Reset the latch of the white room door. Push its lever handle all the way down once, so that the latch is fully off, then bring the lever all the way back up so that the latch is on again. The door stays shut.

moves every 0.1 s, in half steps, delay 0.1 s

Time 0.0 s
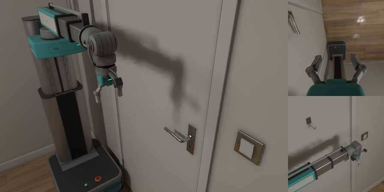C529 R467591416500600500418500442070e453542435

hold
R508500503505498496500
R518498505512496489500
R530496505518496481500
R536492507523494477500
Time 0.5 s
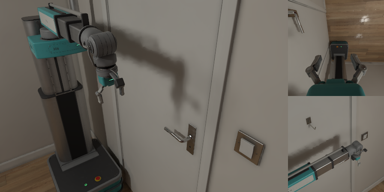C529 R471591417508599508420511441070e453542433

R539488509525494476500
R541484510527494474500
R541480510527494474500
R539476509527494474500
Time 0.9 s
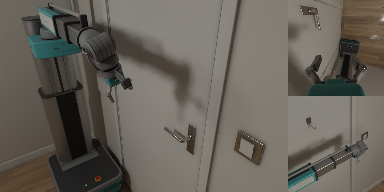C529 R479588419523594526426534442070e453542427

R539470509527492474500
R539468509527492474500
R541464508527494474500
R539460509525494473500
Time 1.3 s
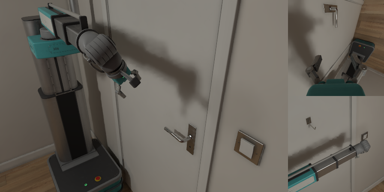C529 R488582421538581545438558447070e455542420

R541456510528494473500
R539454509527494474500
R539452509527494474500
R539448509527494474500
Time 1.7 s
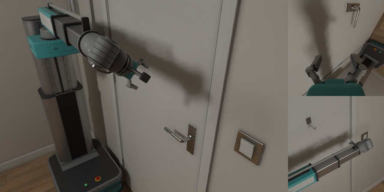C529 R498571423550559563456580460070e459542413

R539446509527492474500
R539444509527492474500
R542440509528494473500
R541440510528494473500
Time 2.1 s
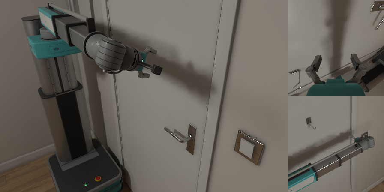C529 R507559425556535575475594476070e465542408

R539440509527494474500
R538438508527494474500
R536442507525494476500
R531452508520494480500
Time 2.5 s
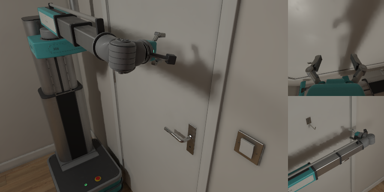C529 R515546427556509582494600494070e473542406

R520468506513496487500
R508484503506500494500
hold
hold
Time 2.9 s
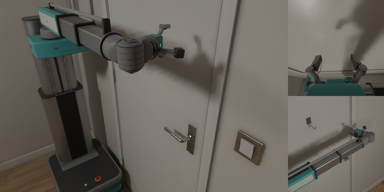C529 R518542427555500583500600500070e476542406

R500498500500500500500
R500502500
R500510500e500510500
R500520500e500522500
R500532500e500534500
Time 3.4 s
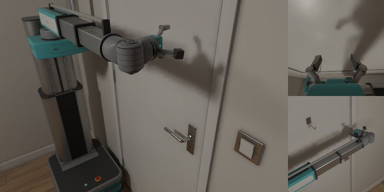C529 R518544427555500583500600500070e476544406

R500542500e500540500
R500548500e500544500
R500556500e500544500
R500554500e500544500
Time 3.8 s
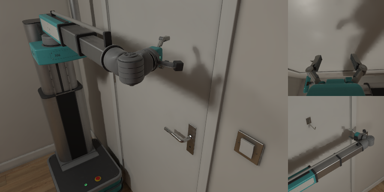C529 R518555427555502583499600499070e476554406

R499552502e500542500
R499548502e500544500
R500548500e500544500
R500548500e501544498
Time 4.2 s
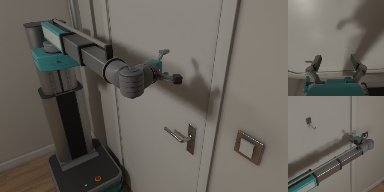C529 R518565427555502583499600498070e476564406

R500550500e500544500
R500550500e500544500
R500548500e500544500
R500550500e500544500
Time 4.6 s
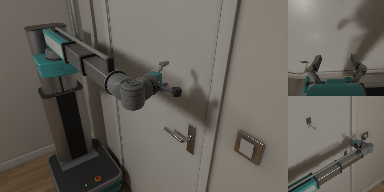C529 R518574427555502583499600498070e476571406

R500550500e500542500
R500550500e500544500
R499546502e500542500
R499548502e500544500
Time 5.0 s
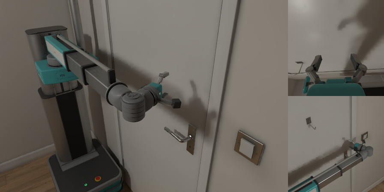C529 R518585427555502583499600498070e476584406

R500548500e500544500
R500546500e501544498
R500538500e500542500
R500528500e500534500
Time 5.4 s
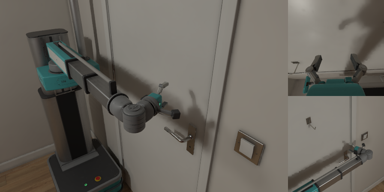C529 R518594427555501583500600499070e476594406

R500514500e500518500
hold
hold
R500502500
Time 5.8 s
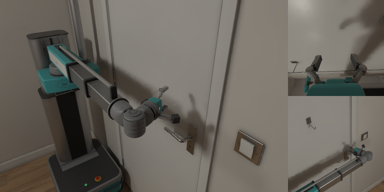C529 R518596427555500583500600500070e476596406

R500508500e500508500
R500516500e500518500
R500528500e500528500
R500538500e500538500
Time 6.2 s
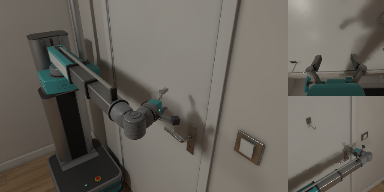C529 R518600427555500583500600500070e476599406

R500548500e500542500
R499554502e500544500
R499552502e500544500
R500550500e500544500
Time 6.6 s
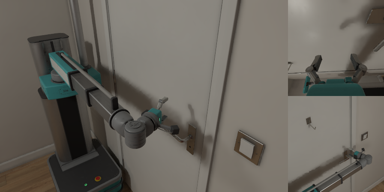C529 R518610427555502583499600499070e476609406

R500552500e501544498
R500550500e500544500
R500548500e500544500
R500546500e500544500
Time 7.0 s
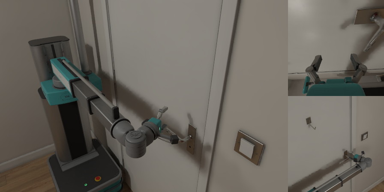C529 R518620427555502583499600498070e476619406

R500550500e500544500
R500550500e500542500
R498548499e500542500
R498548499e500544500
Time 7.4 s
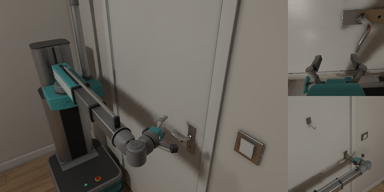C529 R518630427555502583499600498070e476629406

R500548500e500542500
R499548502e500544500
R499548502e500542500
R500548500e500544500
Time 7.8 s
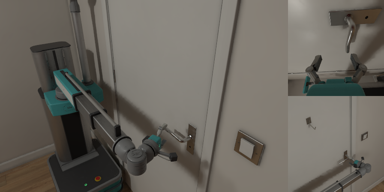C529 R517640427555502583499600498070e476639406

R500546500e501542498
R500542500e500542500
R500532500e500538500
R500520500e500524500
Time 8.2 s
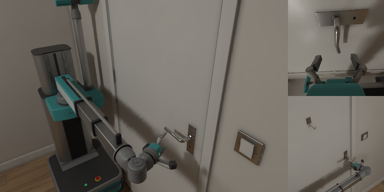C529 R518649427555500583500600500070e476649406

hold
hold
hold
hold
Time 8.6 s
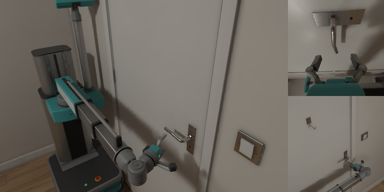C529 R518650427555500583500600500070e476650406

R508496517501500498495
R517494535504500498483
R524492547504500498500
R525492553504500498475
R523492549504500498500
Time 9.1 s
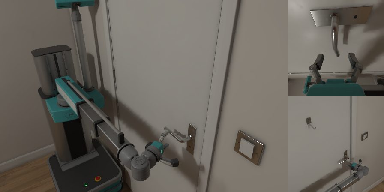C529 R521649434555498583501600502057e478650412

R520492539504500498500
R512496522
hold
hold
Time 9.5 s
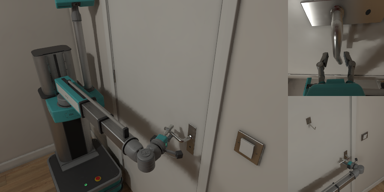C529 R525647442555495583502600504040e482650420

R498500499500500500460
hold
hold
hold
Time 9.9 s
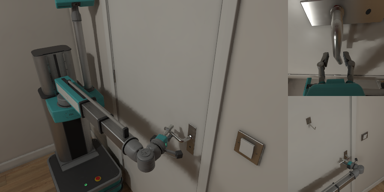C529 R525647442555495583502600504031e482650420

hold
hold
hold
hold
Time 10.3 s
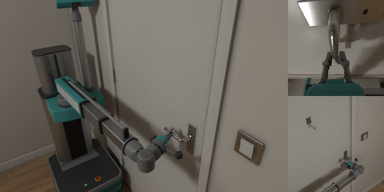C529 R525648442555497584502600503018e481650420

hold
hold
R502502501494500494500
R502512501483500489500
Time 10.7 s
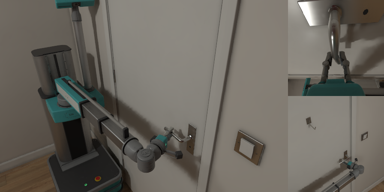C529 R525649442555497584504600500018e482650420

R503520499477500487500
R504524501476500486500
R506524499474500485500
R507524497474498485500
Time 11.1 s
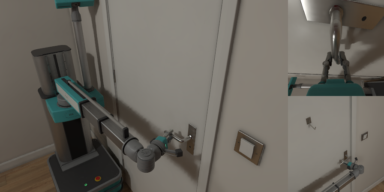C529 R525652442555505583515598484017e482650420

R507522497474498485500
R508522496474500485500
R509522494474500485500
R509522494474500485500
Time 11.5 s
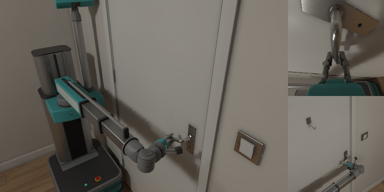C529 R526657441556514581530588463017e482650419

R510522492472500484500
R510520492474500485500
R510518492477500487500
R510514492482500491500
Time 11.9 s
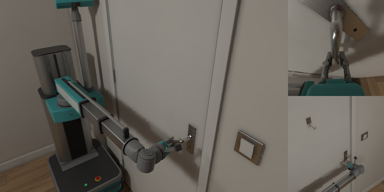C529 R527661439559522578541575448017e482650419

R508510496489500495500
hold
hold
R506504499508500510500
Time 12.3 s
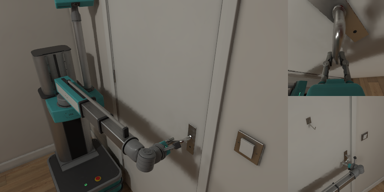C529 R527661439559523577544571445016e482650419

R503498502516500515500
R500492507523500520500
R499486509528500523500
R499484509528500523500
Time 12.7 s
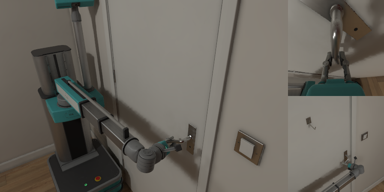C529 R526659440557518580535583456017e482650419

R500484507528500523500
R500482507530500524500
R500480507530500524500
R501478506531500523500
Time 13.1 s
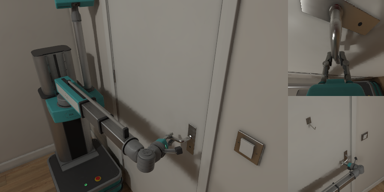C529 R525655442555510583522594474017e482650420

R502478504531500523500
R503480502531500523500
R503480502531500523500
R504482501527500520500
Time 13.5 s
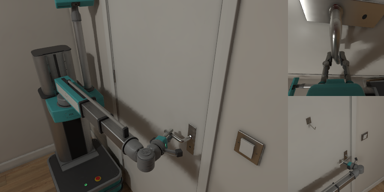C529 R525650442555502584509599491017e482650420

R504486501523500515500
R504492501515500510500
hold
hold
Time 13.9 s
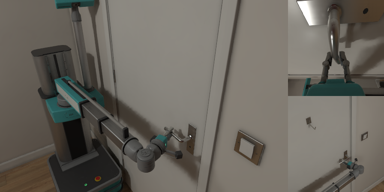C529 R525649442555497584501600503018e482650420

R504494501505500503522
hold
hold
hold
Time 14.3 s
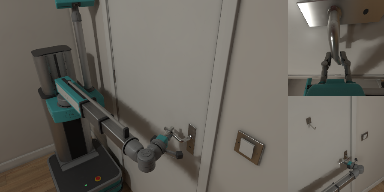C529 R525648442555496584500600504029e482650420

R500498500
hold
R499500497499502502530
R491500485
